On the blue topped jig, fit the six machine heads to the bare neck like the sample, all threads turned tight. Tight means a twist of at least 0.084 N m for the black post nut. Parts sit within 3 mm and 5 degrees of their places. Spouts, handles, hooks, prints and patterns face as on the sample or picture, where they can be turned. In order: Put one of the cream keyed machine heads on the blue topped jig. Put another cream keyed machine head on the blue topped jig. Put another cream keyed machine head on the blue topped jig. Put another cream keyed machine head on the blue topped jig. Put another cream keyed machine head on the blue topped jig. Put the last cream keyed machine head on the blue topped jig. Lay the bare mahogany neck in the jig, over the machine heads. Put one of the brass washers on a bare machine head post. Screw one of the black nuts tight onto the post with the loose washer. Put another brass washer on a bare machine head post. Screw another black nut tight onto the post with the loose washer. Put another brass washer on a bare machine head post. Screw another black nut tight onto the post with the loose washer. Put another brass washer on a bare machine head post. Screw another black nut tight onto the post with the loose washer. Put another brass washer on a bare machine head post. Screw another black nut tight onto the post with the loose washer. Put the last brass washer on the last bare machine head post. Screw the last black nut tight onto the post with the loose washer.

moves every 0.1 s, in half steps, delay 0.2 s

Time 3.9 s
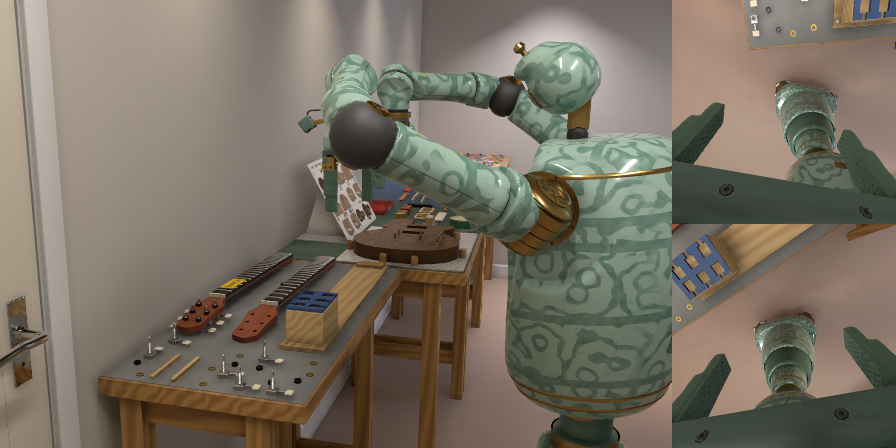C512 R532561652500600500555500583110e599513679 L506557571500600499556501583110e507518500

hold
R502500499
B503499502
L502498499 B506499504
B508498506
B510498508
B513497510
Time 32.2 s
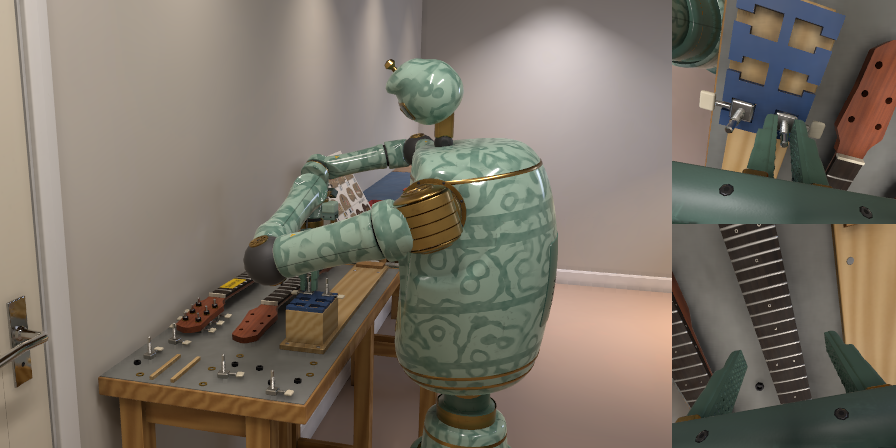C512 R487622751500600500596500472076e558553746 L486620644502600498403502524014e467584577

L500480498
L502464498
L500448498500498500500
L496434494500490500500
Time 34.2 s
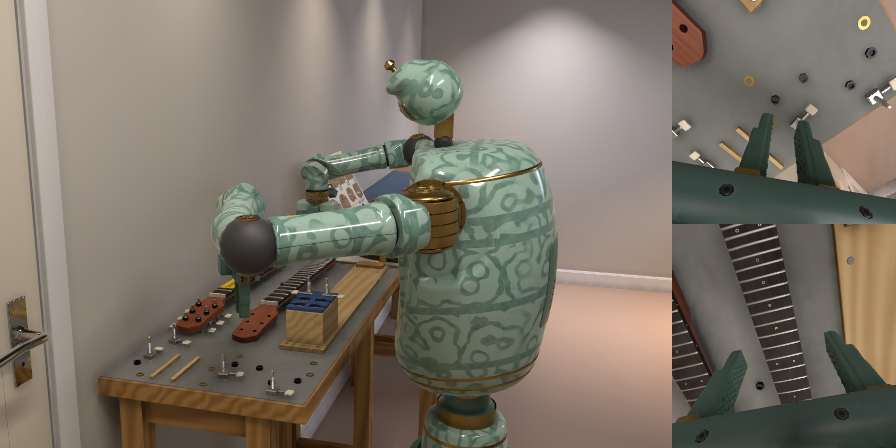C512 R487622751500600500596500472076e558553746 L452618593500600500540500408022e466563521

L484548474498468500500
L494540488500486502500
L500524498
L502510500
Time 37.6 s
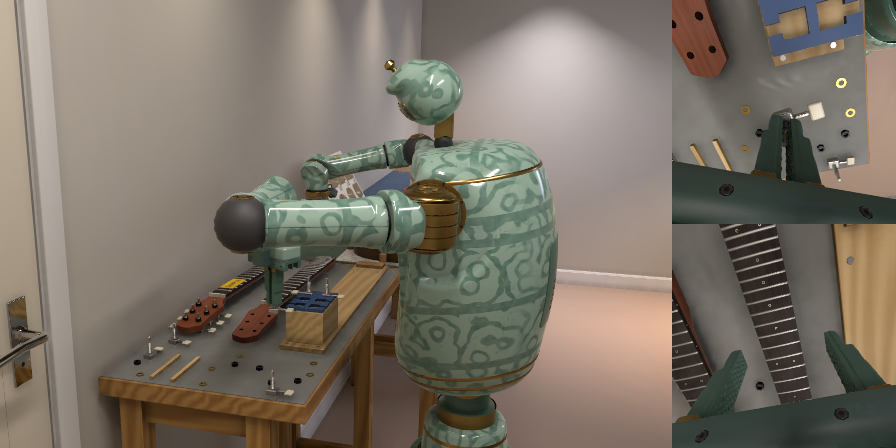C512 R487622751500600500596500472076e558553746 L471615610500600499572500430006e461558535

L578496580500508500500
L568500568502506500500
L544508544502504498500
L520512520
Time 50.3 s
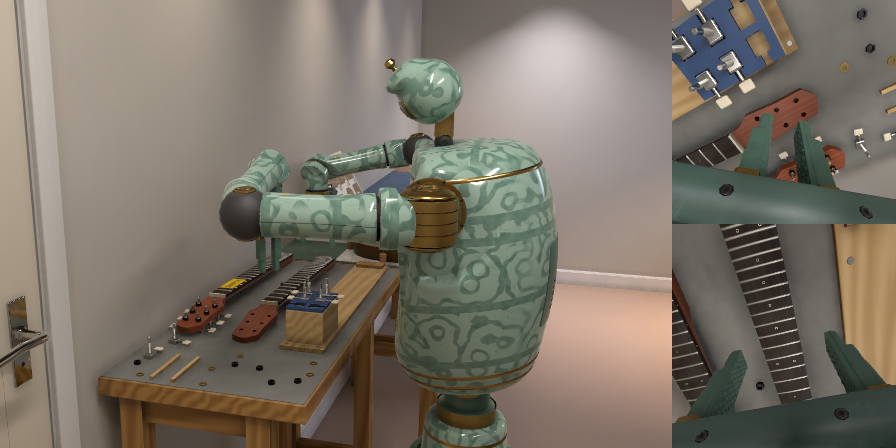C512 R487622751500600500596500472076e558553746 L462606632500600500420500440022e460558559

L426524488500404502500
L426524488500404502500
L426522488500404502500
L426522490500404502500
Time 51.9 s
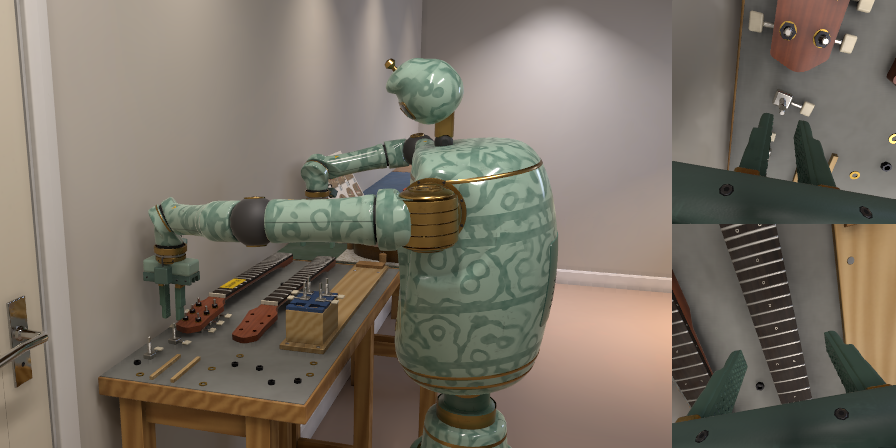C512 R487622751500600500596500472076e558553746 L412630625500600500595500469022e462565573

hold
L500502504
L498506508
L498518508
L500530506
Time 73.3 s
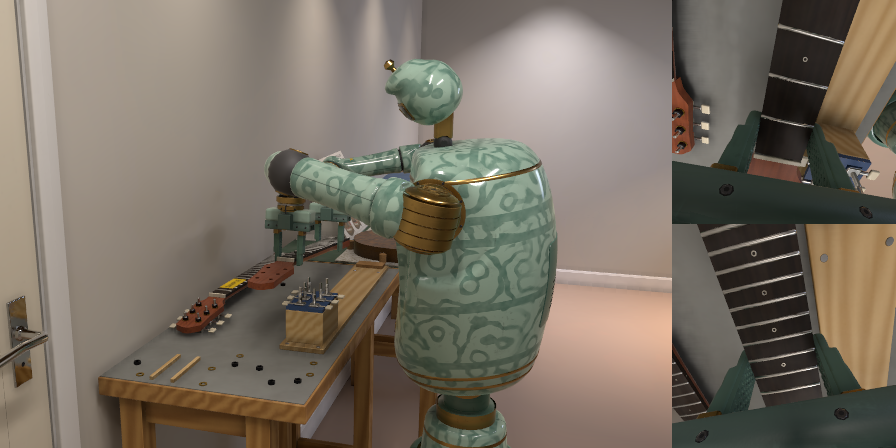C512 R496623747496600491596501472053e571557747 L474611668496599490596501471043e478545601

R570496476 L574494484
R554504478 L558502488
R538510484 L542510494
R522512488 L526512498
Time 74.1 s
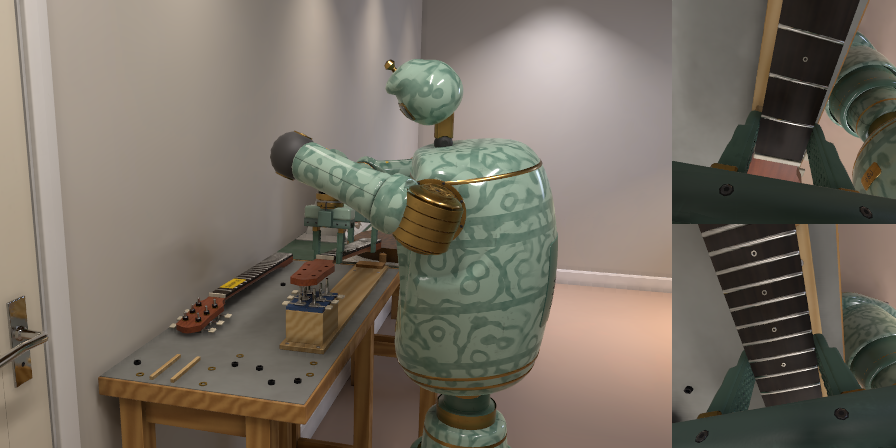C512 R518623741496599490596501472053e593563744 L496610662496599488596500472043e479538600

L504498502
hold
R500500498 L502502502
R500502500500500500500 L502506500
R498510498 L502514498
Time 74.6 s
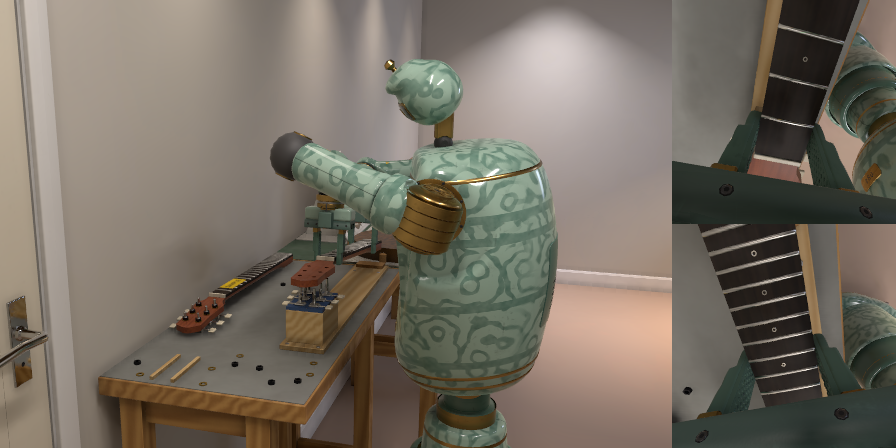C512 R518624741496599490596501472053e593563744 L496610661496599488596500472043e479538600

R498516496 L500518496502498500500
R498522498500500500500 L500522498
R500524498 L500524500
R502522500 L502524500
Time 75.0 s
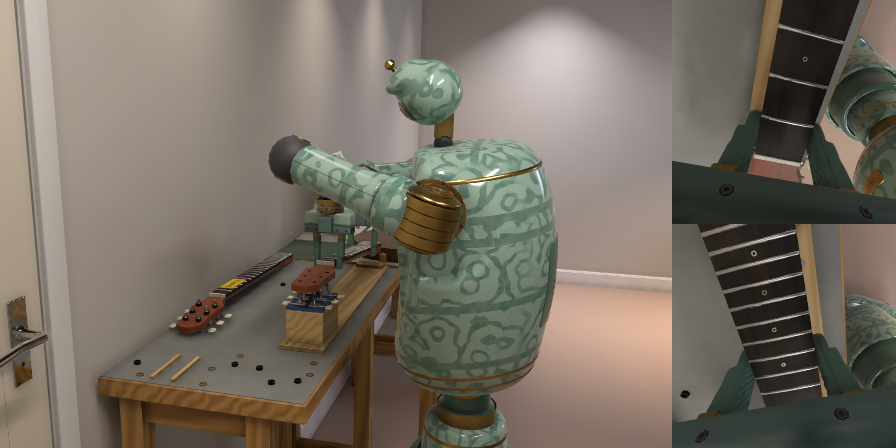C512 R518626741497599490596500473053e592563744 L496613661497599489596500472043e478540599

R502520498 L502522498
R502518498500500500500 L502518498
R500514500 L500514500
R500508500 L500508500
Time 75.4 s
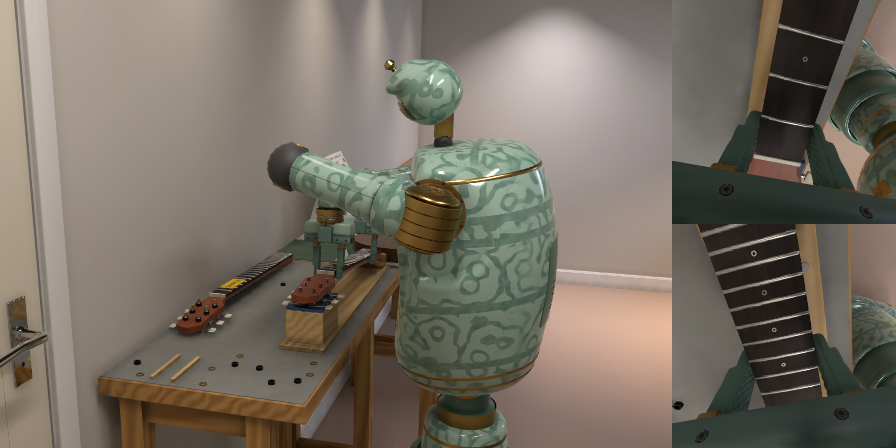C512 R518632741497599490596500473053e591563744 L496619661497599490596500472043e477544600

R502502498 L502504498
R502500498
hold
hold
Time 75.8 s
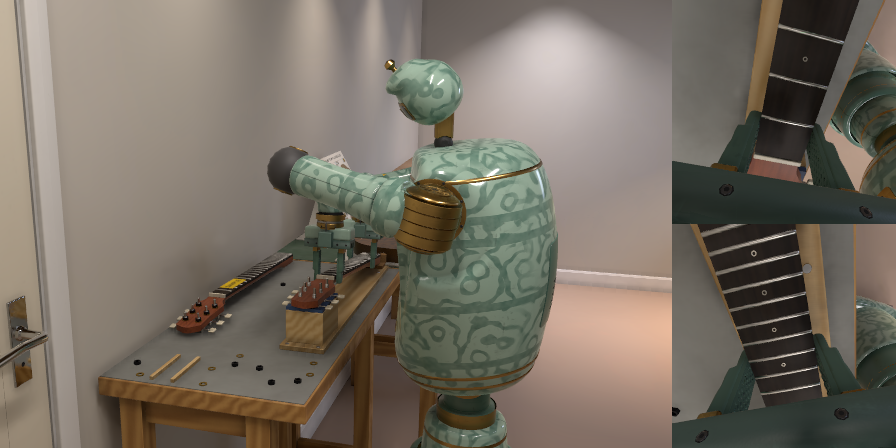C512 R518634741497599490596501473053e591563744 L496621661497599490596500472043e477546600

R500498500 L500498500
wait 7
R500498500500500500517 L500500500500500500516
hold
hold
R502500498 L502498498
R502498498
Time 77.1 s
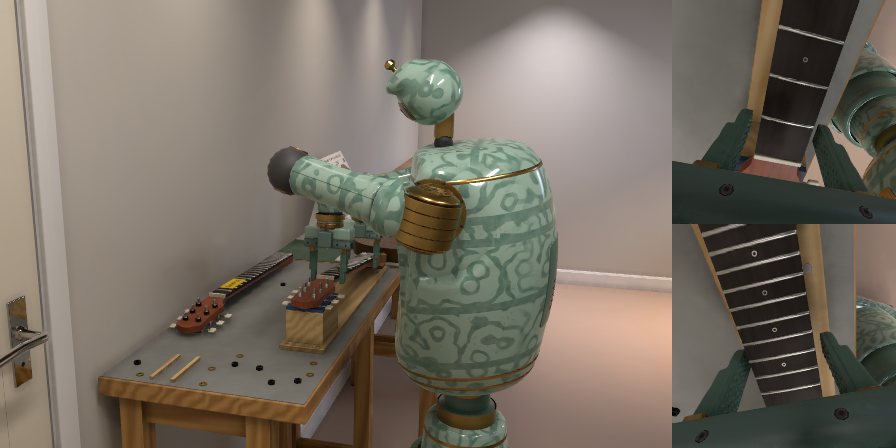C512 R518634741497599490596500473070e590563744 L496621661497599490596500472059e477546601

R502492498 L500492498
R500482498 L500482498
R500466500 L500462498
R500448500502500500500 L500448490500498500500
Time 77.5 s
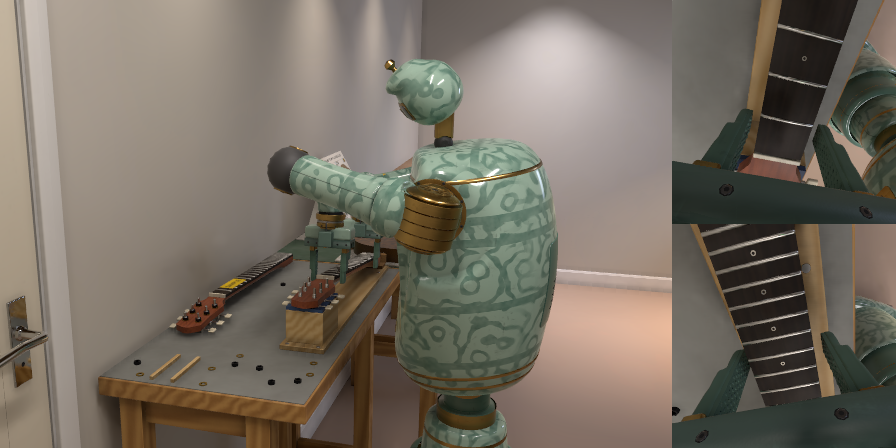C512 R518634741497599490596500473070e591563744 L496621661497599490596500472059e477545600

R502432500506500498500 L498450460502488500500
R500422500508500496500 L494462428504480502500
R500424500510500496500 L488480402506474502500
R500434502510500496500 L488494388506470500500
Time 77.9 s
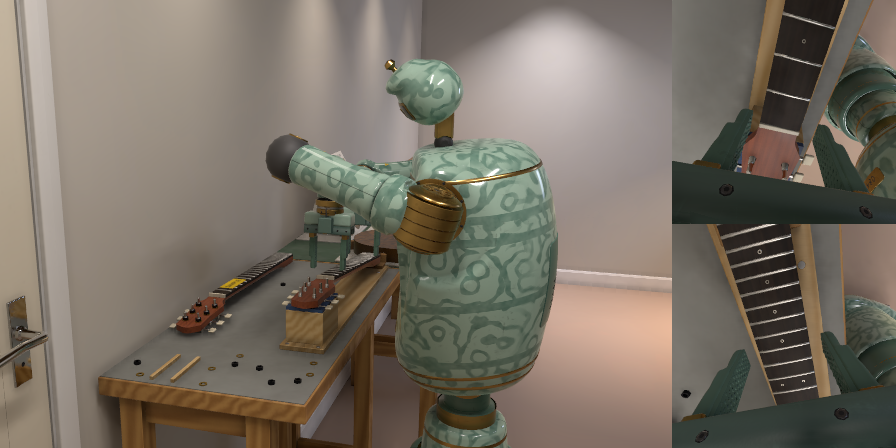C512 R518623741497600492596501473070e592562744 L496612658497599490597501476059e476538596

R500452502508500496500 L488500382506468498500
R500470500506500498500 L488502380504468498465
R502486500 L488504380504468500500
R502496500 L490512384504468500500
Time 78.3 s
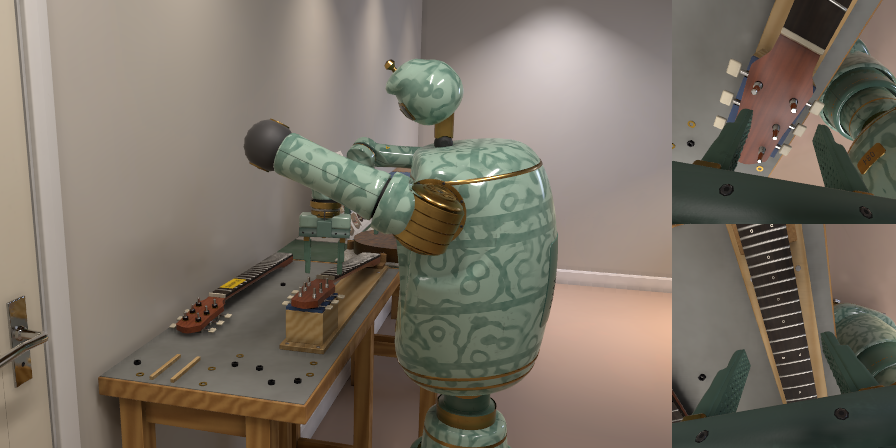C512 R518609742500600499596500473070e591561744 L493609634498600495600502498059e468530574

L490534392504470498500
L490560406504474498500
L494586430502480498500
L496598456500488500500
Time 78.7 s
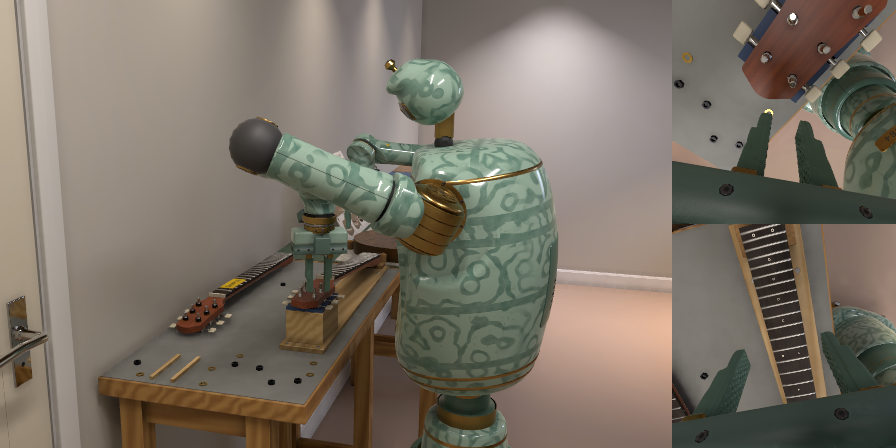C512 R518607742500600500596500473070e591561744 L490613610499600499598501521024e465529548

R500500500 L498590474500492500500
L500572484
L500548492
L500524498
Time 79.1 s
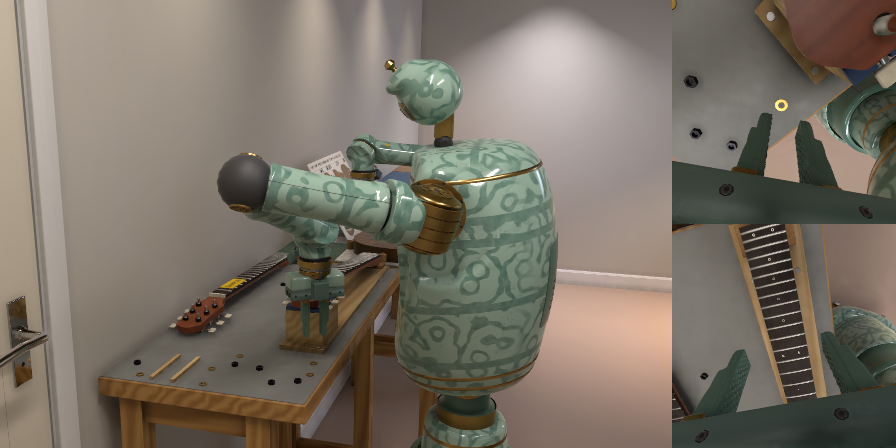C512 R518607742500600500596500473070e591561744 L489632599500600500595500532024e462543540

L502510500
hold
hold
hold
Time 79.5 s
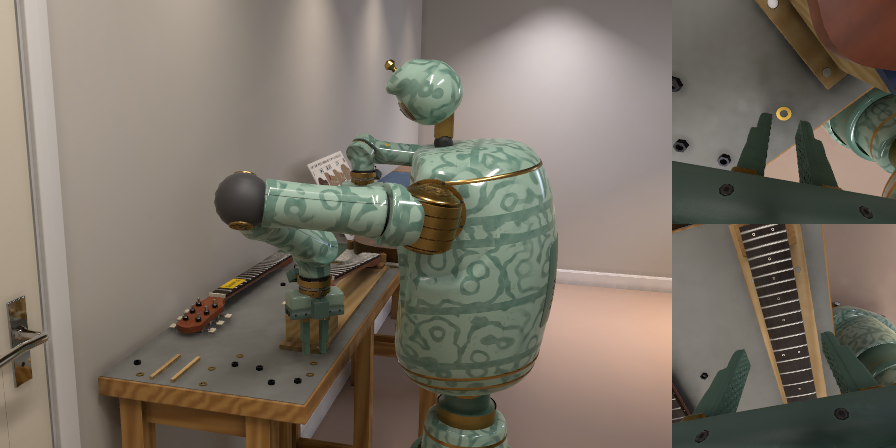C512 R518607741500600500596500473070e591560744 L489639598500600500595500532024e461549541

L500504500
L498512500
L498522502
L498528502
L500522500
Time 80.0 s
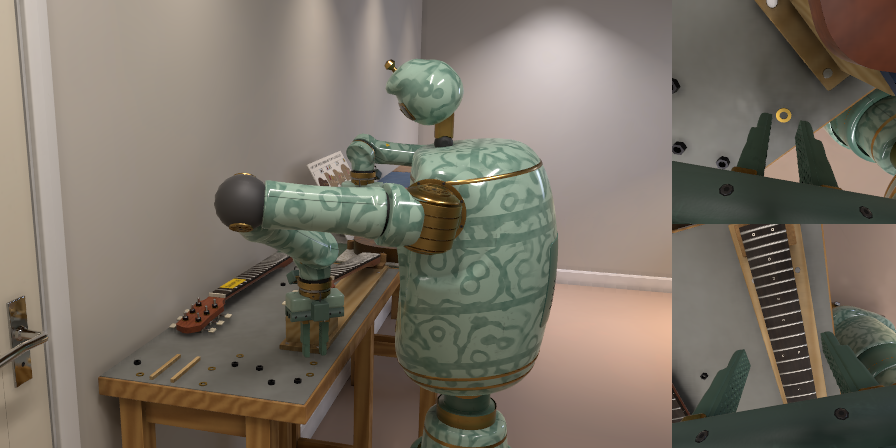C512 R518607741500600500596500473070e591560744 L489641598500600500595500532024e460550541

L502512500
L500506500
hold
hold
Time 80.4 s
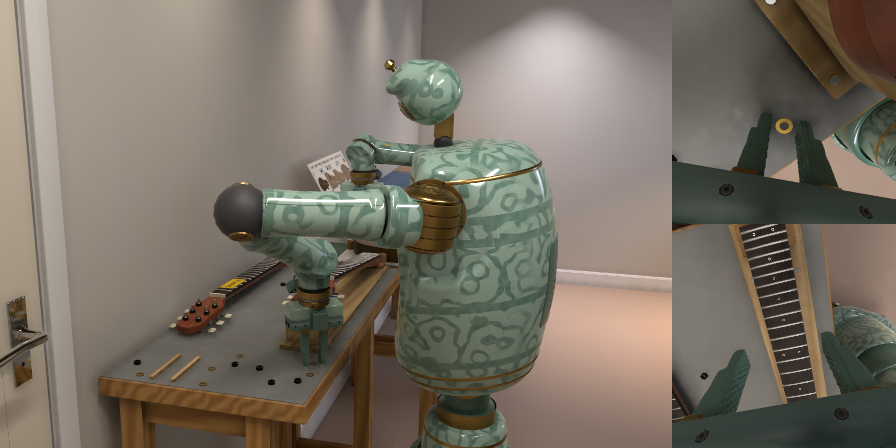C512 R518607741500600500596500473070e591560744 L489645598500600500595500532024e460554542

L500504500500498500476
hold
hold
hold
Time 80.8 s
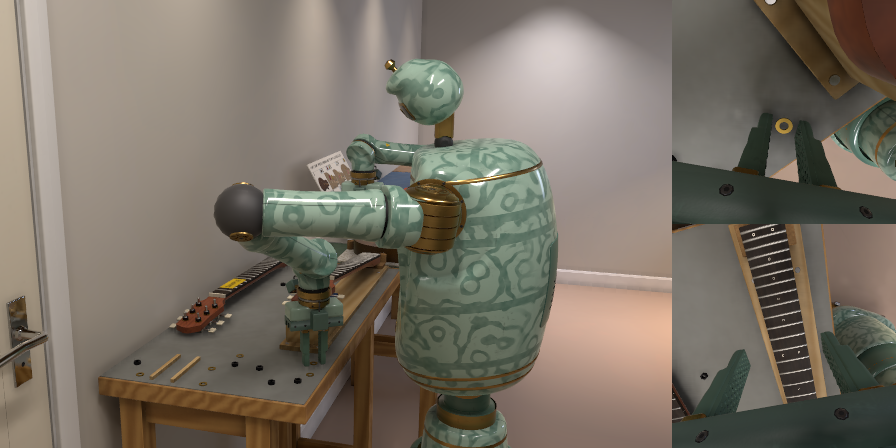C512 R518607741500600500596500473070e591560744 L489645598500600500595500533015e460554542

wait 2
L500492500
L500476500
L500444504
L502414508500498500500
L504392514500494500500e516420494
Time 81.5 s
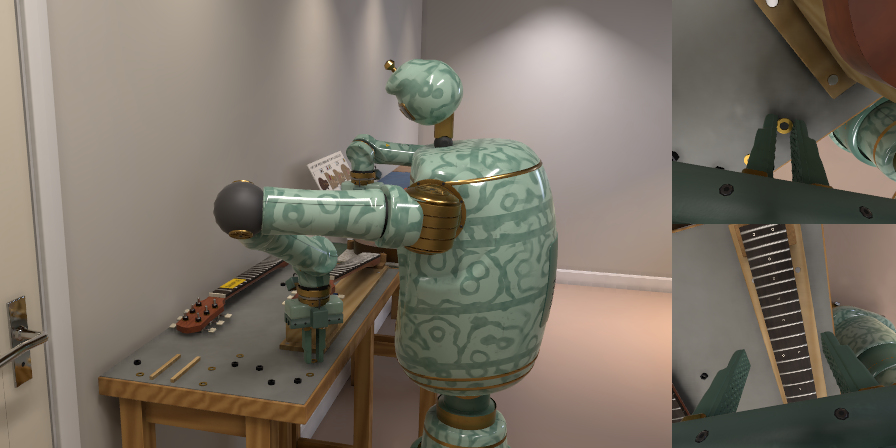C512 R518607741500600500596500473070e591561744 L489643598500600500594500533015e460552541

L506382522498492500500
L508388544498484498500
L512406572500472498500
L518440602500462498500
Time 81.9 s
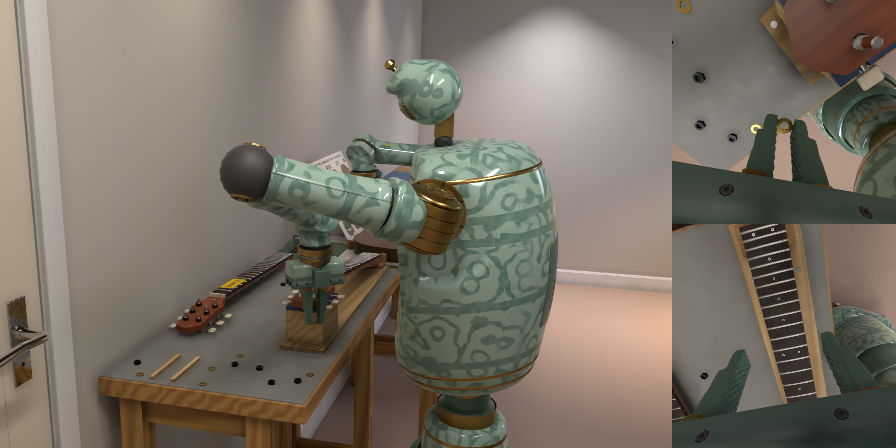C512 R518607741500600500596500473070e591560744 L489621601499600500593501536015e464535541

L520474620500454498500
L520492620502454500500
L518498606502458500500
L514498578502470500500
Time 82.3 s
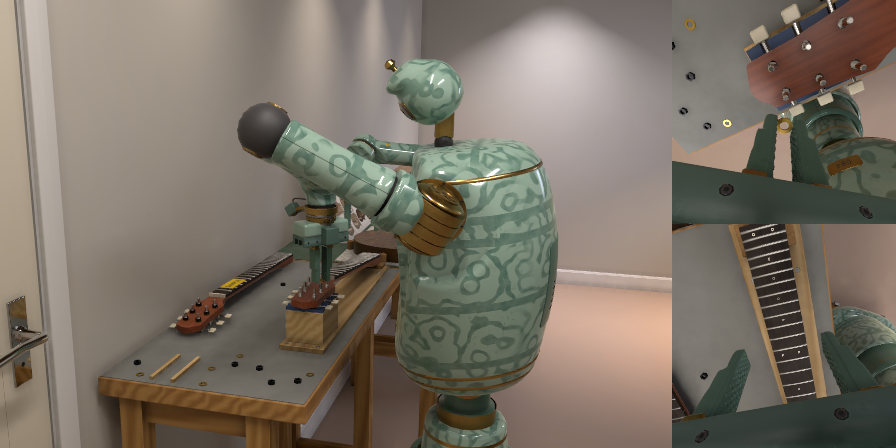C512 R518607741500600500596500473070e591560744 L493607621500600499580501560015e469522560

L508500550502480500500
L504500524
hold
hold
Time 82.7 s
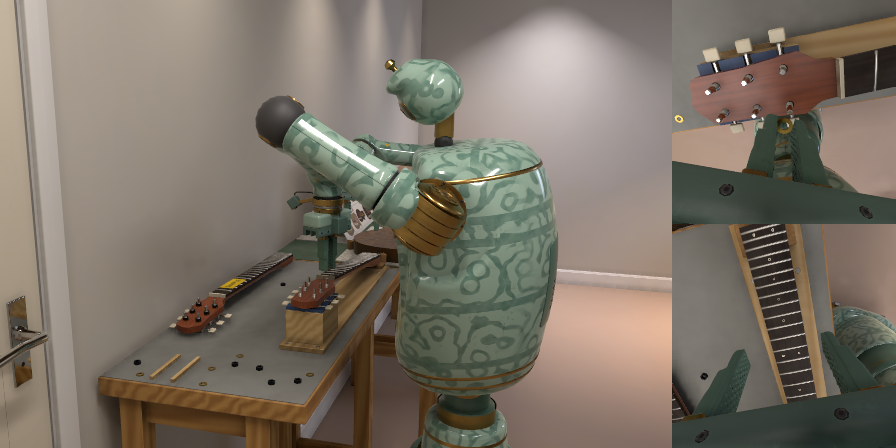C512 R518607742500600500596500473070e591560744 L496607639500600499563501578015e474520578

L500500500
hold
L500504500
L500512498
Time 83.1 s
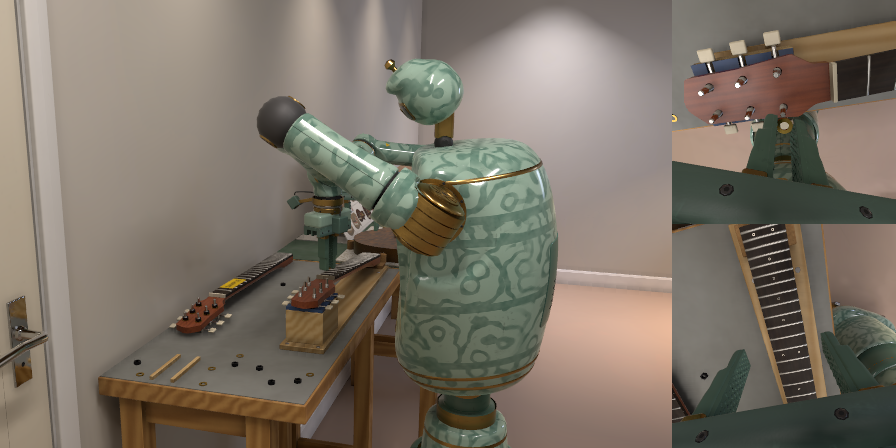C512 R518607741500600500596500473070e591560744 L496607640500600499562500578015e475520578

L500520496
L500526496
L500530498
L502528500
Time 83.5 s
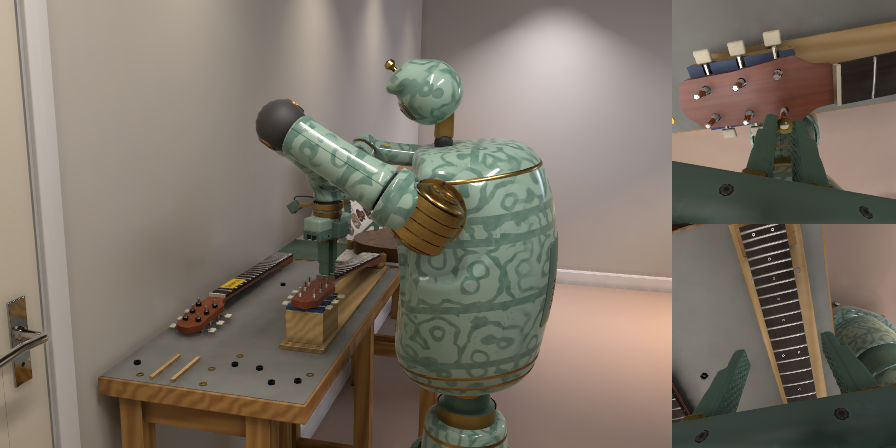C512 R518607741500600500596500473070e591560744 L495611640500600499562500578015e474522579

L502522500
L500518498
L500514498
L500508500
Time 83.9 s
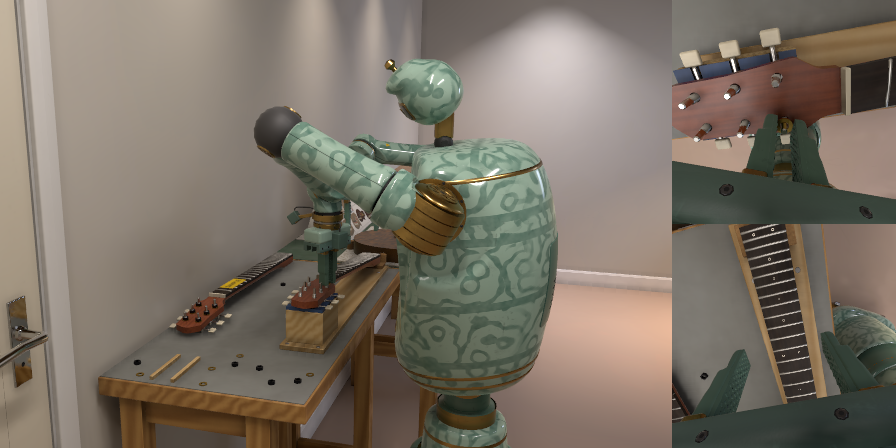C512 R518607742500600500596500473070e591560744 L496616640500600499563501578015e473525581

hold
hold
hold
L500500498500500500510
L500500498500500500505
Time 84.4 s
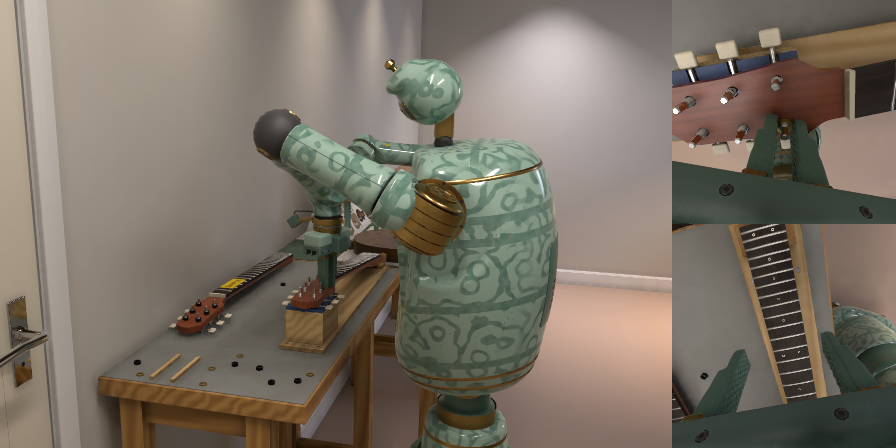C512 R518607741500600500596500473070e591560744 L495618640500600499562500578015e473526581

hold
hold
L500494500
L502486500
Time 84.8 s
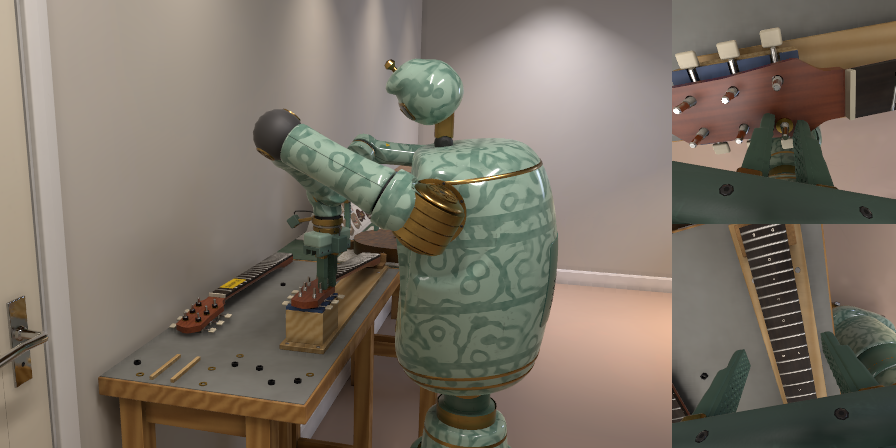C512 R518607741500600500596500473070e591560744 L495618640500600499562500578020e472526581

L500470500
L500450498500498500500
L488444482500488500500
L470452454500474500500
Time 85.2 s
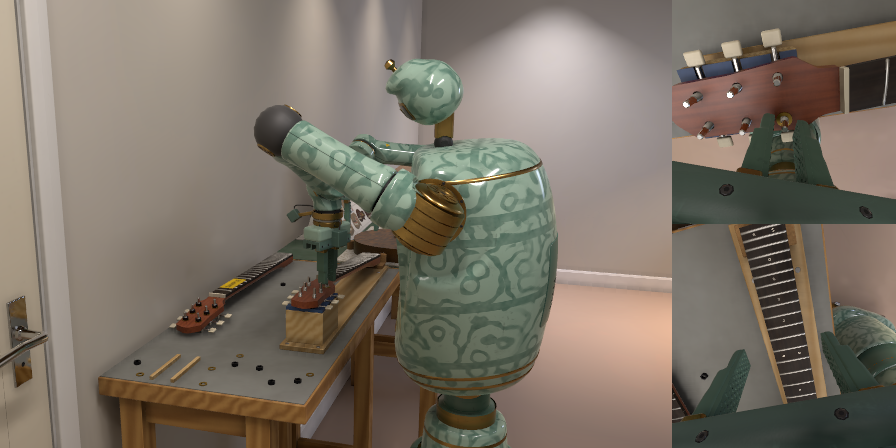C512 R518607742500600500596500473070e591560744 L495613640500600499562500578020e473524580

L452470426500460500503
L440492408500450500500
L434516402500446500500
L436536402500446500500
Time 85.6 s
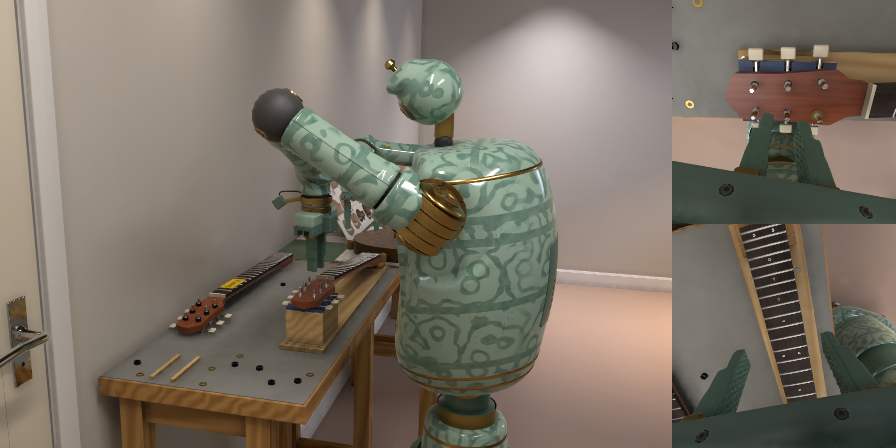C512 R518607741500600500596500473070e591560744 L487605628500600500542500591023e473517568

L440554408498448500500
L446570416498454500500e478544436
L448582422500458500500e468578426
L450586424500458500500e468606412
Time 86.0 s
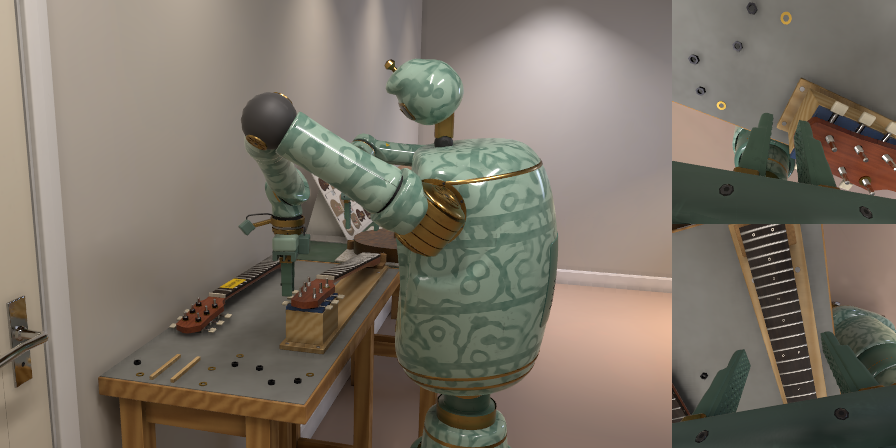C512 R518607741500600500596500473070e591560744 L474614608500600500504500600023e471518549

L458582432498464502500e478606420
L468574448498472502500e490592440
L480556470500482502500e496570462
L492536488
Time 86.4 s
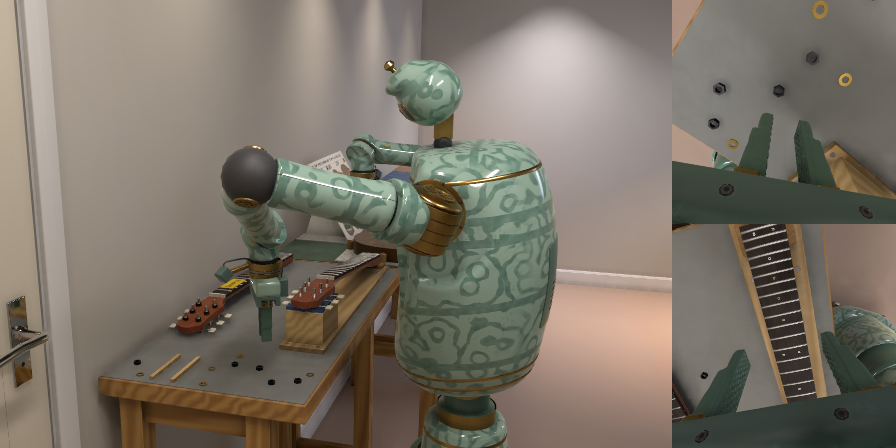C512 R518607741500600500596500473070e591561744 L464632593501600500475500597023e465538531

L500520496
L500508500
hold
hold
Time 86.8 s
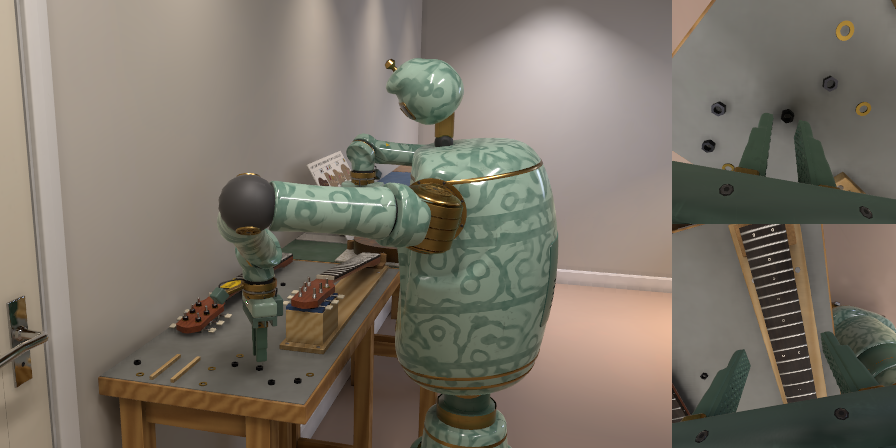C512 R518607741500600500596500473070e591560744 L462639590500600500470500595023e464548527

hold
L500506502500502500500
L500512504
L500520504498502500500
L502526502
L502522500500502500500
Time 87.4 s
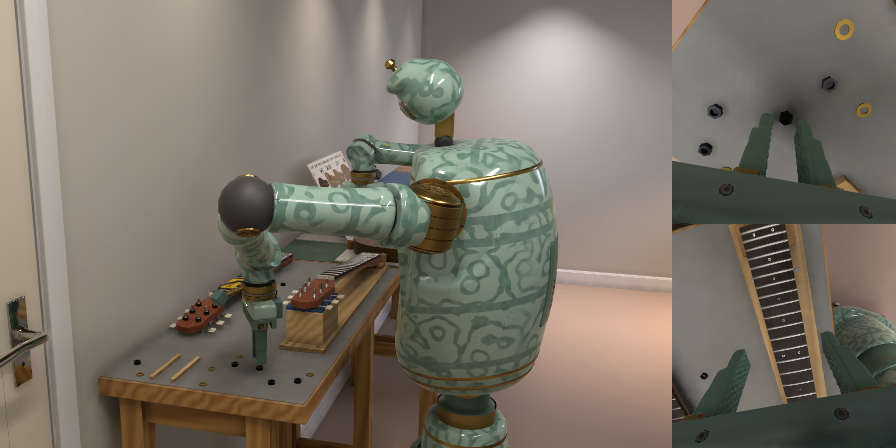C512 R518607741500600500596500473070e591560744 L462640591500600500471500596023e464549527

L500512500
L500504500
hold
hold
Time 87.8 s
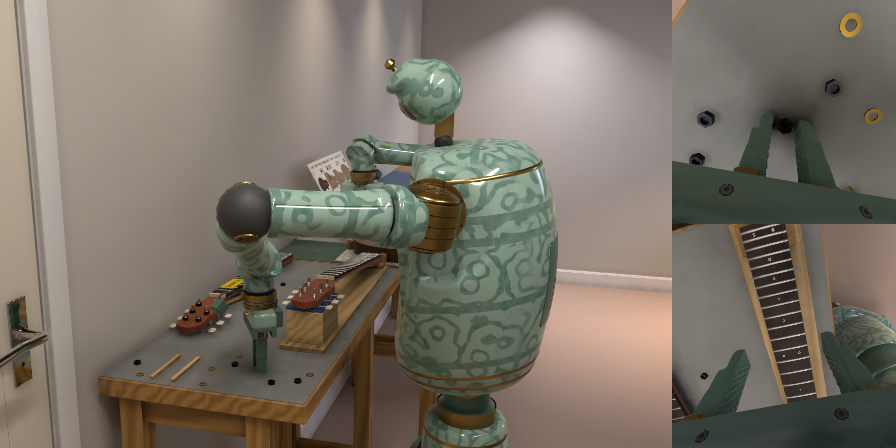C512 R518607741500600500596500473070e591560744 L462645591500600500472500596023e463552529

L500500500500500500477
hold
hold
hold
hold
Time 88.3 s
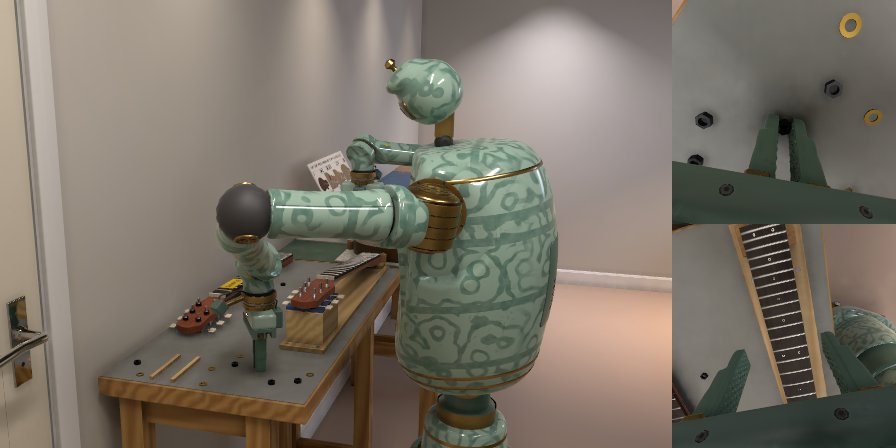C512 R518607741500600500596500473070e591560744 L462645591500600500472500596012e463552529

hold
L502488498
L502474500
L508452510500498500500
L516430524
L524410536500496500500
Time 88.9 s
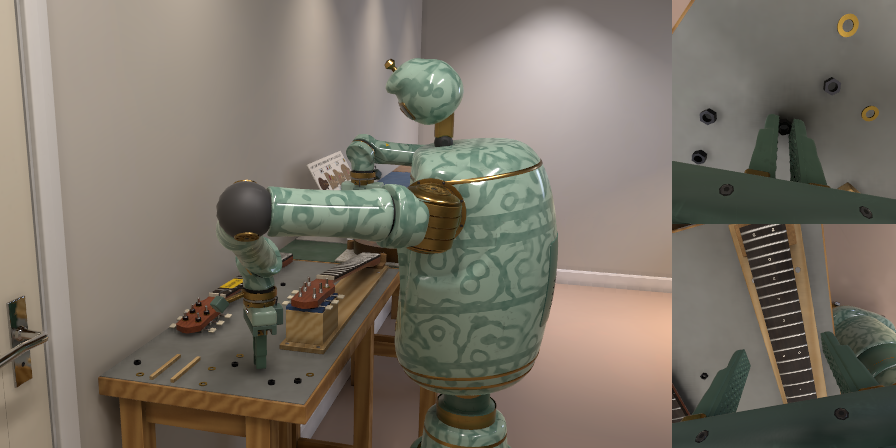C512 R518607741500600500596500473070e591560744 L462642591500600500472500596012e463550529

L530400546500494498500
L538400554500494498500
L544406562500494500500
L552426576500492500500
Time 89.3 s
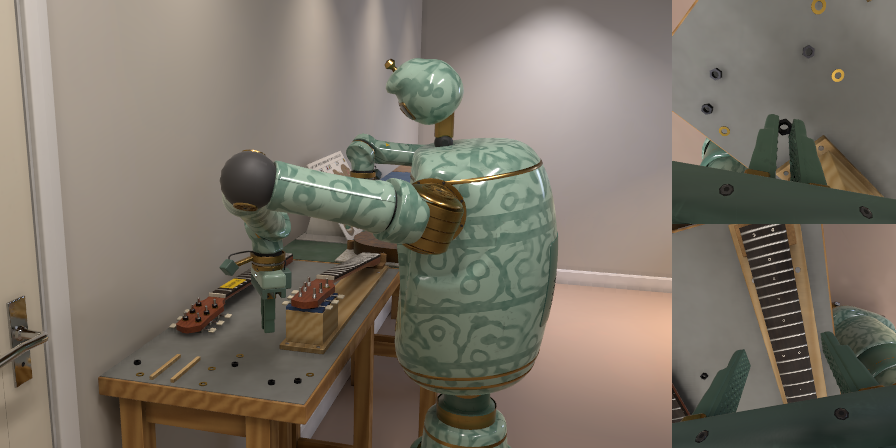C512 R518607741500600500596500473070e591560744 L467624598500600500469500595012e465537533

L560452590500490498500
L566476598502490498500
L568492600502490500500
L566498594502490500500
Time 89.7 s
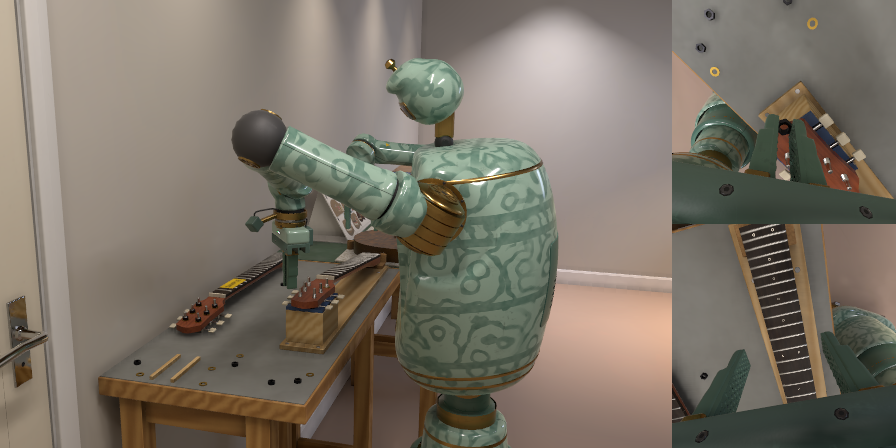C512 R518607741500600500596500473070e591560744 L478608615500600499463501593012e468523549

L558500584502490498500
L540500560502492498500
L524500538502496500500
L512500518
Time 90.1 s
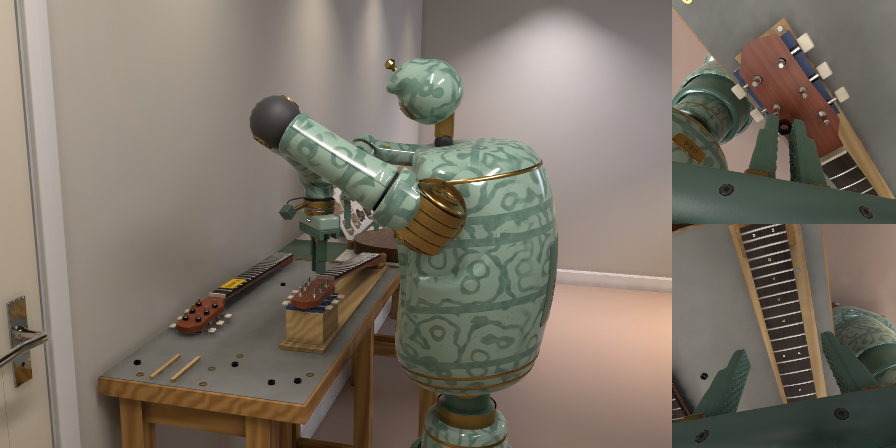C512 R518607742500600500596500473070e591560744 L492607635500600499456501590012e473520573

hold
hold
hold
hold
